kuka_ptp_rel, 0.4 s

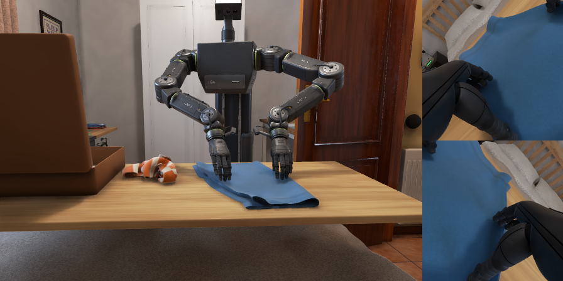R joints 63 3 -97 63 37 -43 55, 563 99 833, 1 1 -100, 87 49 1, 81, tips 13 -10 103, 18 89 104, 3 90 105, -11 90 102, -23 88 86. L joints 61 57 -101 104 18 -54 93, 497 269 833, 1 0 -100, -98 -20 -1, 81, tips 13 10 103, 18 -89 104, 3 -89 106, -11 -90 102, -23 -88 86. Torso joints 795. Base. Camera 1473 305 1090, -95 -26 -15, -26 96 0

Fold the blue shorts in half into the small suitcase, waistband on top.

R: PTP_REL {A1 -1.46, A2 -0.98, A3 -0.14, A4 -2.67, A5 -0.80, A6 1.70, A7 -0.33}
L: PTP_REL {A1 -1.69, A2 -1.06, A3 0.12, A4 -2.07, A5 -1.58, A6 1.14, A7 0.99}
L: GRIP(80.1)
